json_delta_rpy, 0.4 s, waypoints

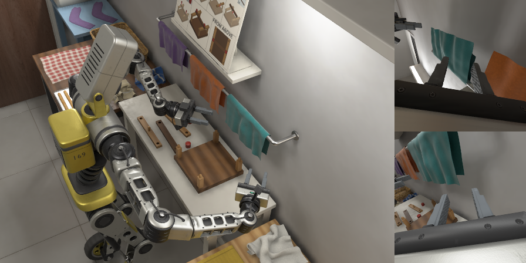R 459 -457 266, 71 70 0, 70 -71 0, 44. L 446 -128 280, 62 -78 7, 77 62 16, 44. Base. Camera -246 -1232 1485, 36 61 -70, 87 -49 1

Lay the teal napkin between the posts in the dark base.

{"right": {"position": {"x": 0.1, "y": 0.3, "z": -0.1}}, "left": {"position": {"x": 15.9, "y": 14.6, "z": -14.6}, "rotation": {"roll": -2.7, "pitch": 9.3, "yaw": 5.3}}}
